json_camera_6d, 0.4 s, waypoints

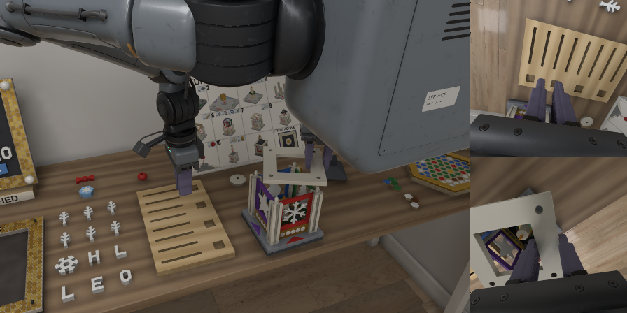R 198 15 973, -1 83 55, 100 4 -5, 32. L -116 69 913, -1 83 55, -39 -51 77, 14. Base. Camera 749, 2 -83 -55
{"right": {"position": [0.198, 0.015, 0.973], "rotation": [0.063, -0.553, 0.831, 0.998, 0.044, -0.046], "gripper": 0.032}, "left": {"position": [-0.116, 0.069, 0.913], "rotation": [-0.922, 0.203, -0.330, -0.387, -0.512, 0.767], "gripper": 0.014}, "base": [0.000, 0.000, 0.000]}

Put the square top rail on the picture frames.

{"right": {"position": [0.142, 0.021, 0.966], "rotation": [-0.361, -0.521, 0.773, 0.932, -0.184, 0.311], "gripper": 0.020}, "left": {"position": [-0.130, 0.074, 0.908], "rotation": [-0.921, 0.203, -0.332, -0.389, -0.511, 0.766], "gripper": 0.014}, "base": [0.000, 0.000, 0.000]}
